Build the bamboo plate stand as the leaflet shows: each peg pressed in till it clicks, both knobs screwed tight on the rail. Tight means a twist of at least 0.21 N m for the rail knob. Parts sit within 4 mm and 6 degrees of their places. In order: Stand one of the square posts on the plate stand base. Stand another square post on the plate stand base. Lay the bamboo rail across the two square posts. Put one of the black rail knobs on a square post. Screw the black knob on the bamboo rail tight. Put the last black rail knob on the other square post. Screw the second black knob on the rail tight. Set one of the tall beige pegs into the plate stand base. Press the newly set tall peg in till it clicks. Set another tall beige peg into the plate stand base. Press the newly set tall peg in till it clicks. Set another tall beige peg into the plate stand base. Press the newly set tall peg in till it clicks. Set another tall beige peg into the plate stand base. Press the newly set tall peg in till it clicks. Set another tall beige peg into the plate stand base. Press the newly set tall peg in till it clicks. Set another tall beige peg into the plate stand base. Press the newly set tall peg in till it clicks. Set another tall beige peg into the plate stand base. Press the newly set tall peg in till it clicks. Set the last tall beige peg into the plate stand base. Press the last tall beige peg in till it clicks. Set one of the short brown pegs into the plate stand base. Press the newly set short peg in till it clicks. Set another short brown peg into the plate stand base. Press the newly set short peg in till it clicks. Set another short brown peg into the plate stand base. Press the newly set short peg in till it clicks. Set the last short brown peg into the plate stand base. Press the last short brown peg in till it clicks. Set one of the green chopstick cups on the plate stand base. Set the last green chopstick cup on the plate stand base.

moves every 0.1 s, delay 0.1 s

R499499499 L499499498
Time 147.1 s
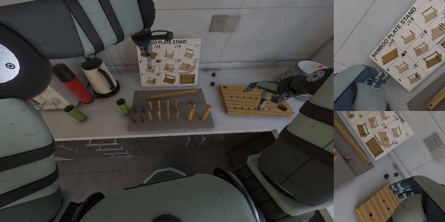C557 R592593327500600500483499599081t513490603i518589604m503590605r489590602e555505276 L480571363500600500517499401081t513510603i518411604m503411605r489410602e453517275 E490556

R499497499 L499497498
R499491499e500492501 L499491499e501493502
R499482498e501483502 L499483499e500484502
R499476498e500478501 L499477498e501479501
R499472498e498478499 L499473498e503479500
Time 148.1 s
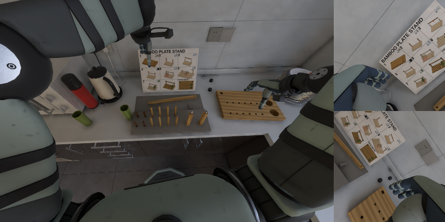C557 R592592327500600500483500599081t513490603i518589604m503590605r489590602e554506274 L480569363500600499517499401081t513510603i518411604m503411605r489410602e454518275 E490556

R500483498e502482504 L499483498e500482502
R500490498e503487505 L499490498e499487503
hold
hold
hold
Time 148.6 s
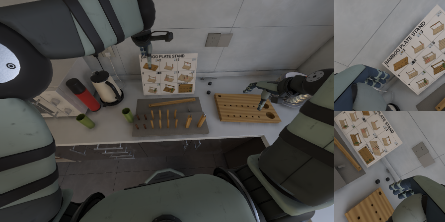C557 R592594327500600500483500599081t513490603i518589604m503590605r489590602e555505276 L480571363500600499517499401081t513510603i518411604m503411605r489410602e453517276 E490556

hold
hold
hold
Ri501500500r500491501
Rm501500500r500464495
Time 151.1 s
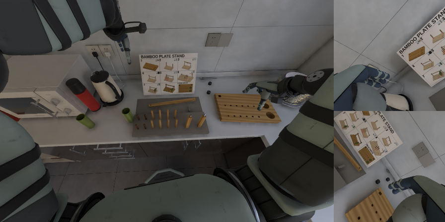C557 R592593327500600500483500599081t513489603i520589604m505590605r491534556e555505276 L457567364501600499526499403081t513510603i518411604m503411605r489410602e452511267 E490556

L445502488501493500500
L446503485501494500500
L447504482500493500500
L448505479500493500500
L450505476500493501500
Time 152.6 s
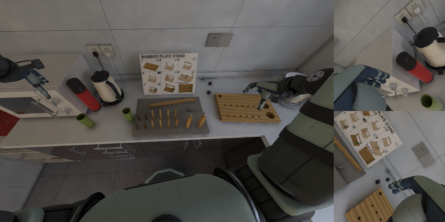C557 R593593327500600500483500599081t513489603i520589604m505590605r491534556e556505276 L385577325500600500561500420081t513510603i518411604m503411605r489410602e429503244 E490556

L476513457500493500500e516497501
L478515457500494500500e509499500
L482517463500495500500e504500502
L489516476500496500500e502501507
L495513487500497500500e502502510
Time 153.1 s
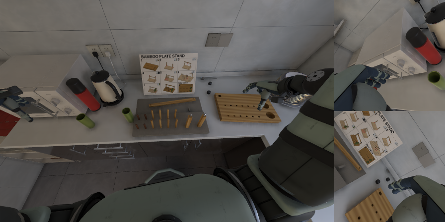C557 R592593327500600500483499599081t513489603i520589604m505590605r491534556e556505276 L374585305500600500569500428081t513510603i518411604m503411605r489410602e437501244 E490556

L499507494e502502508
hold
hold
hold
hold
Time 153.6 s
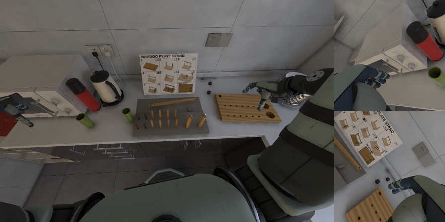C557 R592593327500600500483500599081t513489603i520589604m505590605r491534556e555505276 L373587302500600500571500429081t513510603i518411604m503411605r489410602e437502247 E490556

hold
hold
hold
hold
L500499498
hold
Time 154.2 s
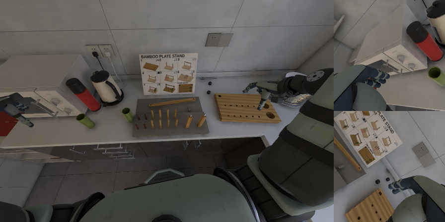C557 R592593327500600500483500599081t513489603i520589604m505590605r491534556e556505276 L373587302500600500570500429081t513510603i518411604m503411605r489410602e437502247 E490556

hold
B499496503
B496488509
B493476518
B490465526
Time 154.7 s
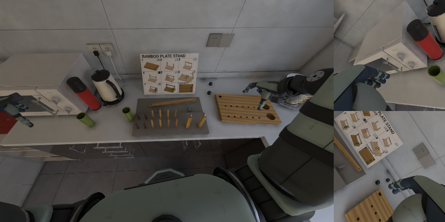C557 R593593327500600500483500599081t513489603i520589604m505590605r491534556e557505275 L373588302501600500570499429081t513510603i518411604m503411605r489410602e438502247 E490556

B487456532
B485449538
B484443543
B483440545
B483439545
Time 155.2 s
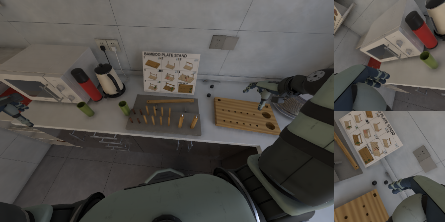C557 R593593327500600501483499599081t513489603i520589604m505590605r491534556e553505276 L373587302500600500571500429081t513510603i518411604m503411605r489410602e435502249 E490556

B484440545
B485444542
B486449538
B487457532
B490467525
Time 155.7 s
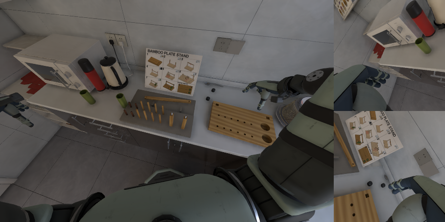C557 R592593327499600500483500599081t513489603i520589604m505590605r491534556e552505276 L373587303500600500571500429081t513510603i518411604m503411605r489410602e434502248 E490556

B493477518
B496487510
hold
hold
hold
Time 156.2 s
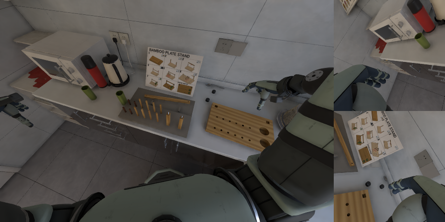C557 R592593327500600500483500599081t513489603i520589604m505590605r491534556e554505276 L372587302500600500571500429081t513510603i518411604m503411605r489410602e436502247 E490556

hold
hold
R499495504500498500500t500502501i500496501m500498500e495503506
R493491512500496500500t500505501i500492501m500495500e490505512
R484493521500493500500t500508501i500490501m500492500e491506514
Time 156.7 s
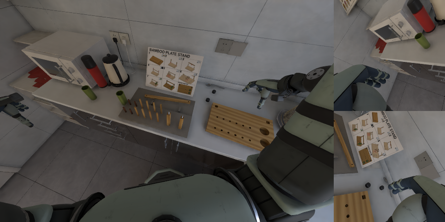C557 R591592329500600500481500598081t513491604i520586605m505589605r491534556e554506277 L373587302500600500571500429081t513510603i518411604m503411605r489410602e437502247 E490556

R476498528500489500500t500510501i500490500m500490500e494507515
R470503532500487500500t500510500i500490500m500489500
R465506532500486500500t500511500i500489500m500489500
R460509528501486500500t500511500i500489500m500489500
R457510524501486500500t500511500i500496500m500489500
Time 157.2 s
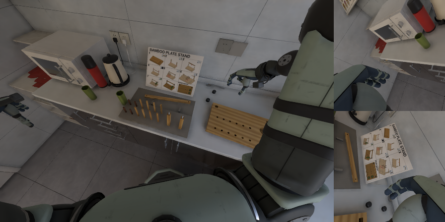C557 R576593345500600500460500592053t513506605i520569606m505573605r491534556e550510285 L373588302500600500570500429081t513510603i518411604m503411605r489410602e437502246 E490556

R455511519500486501500t500504500i500496500m500495500
R453511515500486501500t500503500m500496500
R454512511501486500500m500499500
R452513507501486500500t500509499i500495499m500495499r500500499
R452514501500487500500t500502500i500500499m500499500r501500500
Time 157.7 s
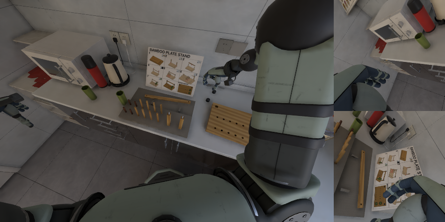C557 R551599354500600500437500578038t513514605i520564606m505564605r491534556e542515291 L373588302500600500571500429081t513510603i518411604m503411605r489410602e437502246 E490556

R453515497500486500500i500501500r500500501
R453516493501486501500r500500501
R454517488500486501500e490503499
R456518483500486500500e500498497
R459518479500486500500e500499498
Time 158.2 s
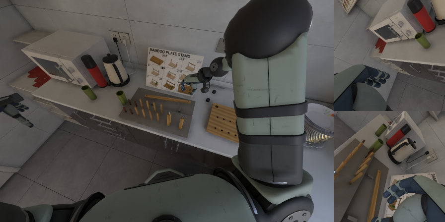C557 R525608352500600500419500558036t513515605i520564605m505563605r492534556e533519293 L373588302500600500571500429081t513510603i518411604m503411605r489410602e438502246 E490556

R462520476500486500500e498501501
R466522473500486500500e499503503
R472523473500487501500e499505506
R479522477500490501500e501507508
R488519484500493500500e505506509
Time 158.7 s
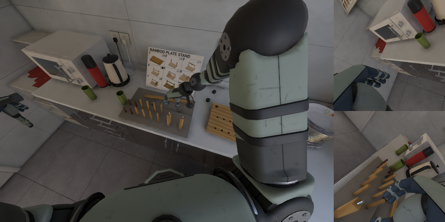C557 R506620339500600500407500536036t513515605i520564605m505563605r492534556e532519293 L373588302500600500571500429081t513510603i518411604m503411605r489410602e438502246 E490556

R495515490500496500500e504507508
R499508495e501505505
hold
hold
hold
hold
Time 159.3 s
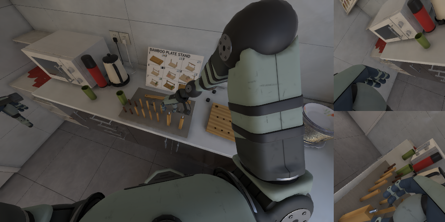C557 R503626335500600500405500532036t513515605i520564605m505563605r492534556e533521296 L373587302500600500571500429081t513510603i518411604m503411605r489410602e438502246 E490556

hold
R502499499
hold
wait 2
R500507499501498500500
R499514500501497500500
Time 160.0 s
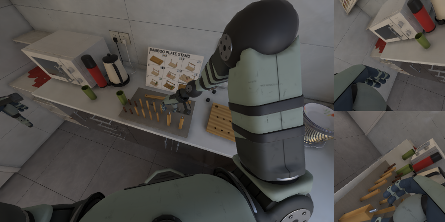C557 R504626336500600500405500531036t513515605i520564605m505563605r492534556e533521296 L373587302500600500571500429081t513510603i518411604m503411605r489410602e438502246 E490556

R499519500500497500500
R500521499t500503500i500498500m500498500
R501519499i500499500m500499500r500500499
R501515499t500509498i500496499m500496499r500500498
R501512499t500501500i500498500m500498500r500500499
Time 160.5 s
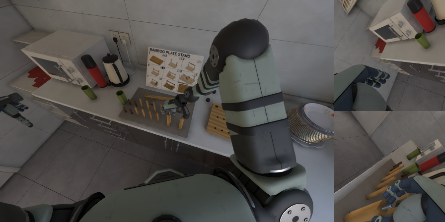C557 R503636336500600500404500528032t513518605i520562605m505562605r492534556e532528301 L373587302500600500570500429081t513510603i518411604m503411605r489410602e438502246 E490556

R501509499t500505499i500497500m500497499
R501505499t500497501i500500501m500500501r500500501
hold
hold
Rt500502500i500497500m500498500
Rt500506500i500493500m500494500
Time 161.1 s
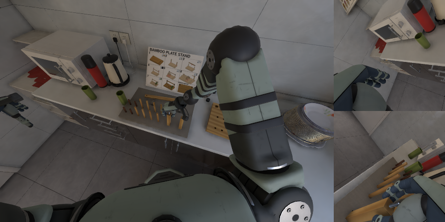C557 R503640336500600500404500528029t513519605i520561606m505560606r492534555e532531304 L373587302500600500571500429081t513510603i518411604m503411605r489410602e438502246 E490556

hold
Rt500505500i500493500m500494500
Rt500505500i500493500m500494500
Rt500500499i500498499m500494499
Rt501509497i499495498m500497498r500500499
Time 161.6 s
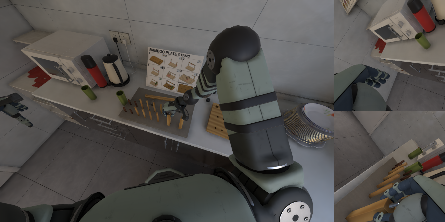C557 R503640336500600500404500528017t513523605i520553606m505553606r492534555e532531304 L373587302500600500570500429081t513510603i518411604m503411605r489410602e438502246 E490556

Rt502517495i499493497m500495497r500500498
Rt502524492i498490497m500493496r500500497
Rt502522493m500492496
R501498499i498489496m499491496r500500498
R501493499t502520493m499490496r500500498
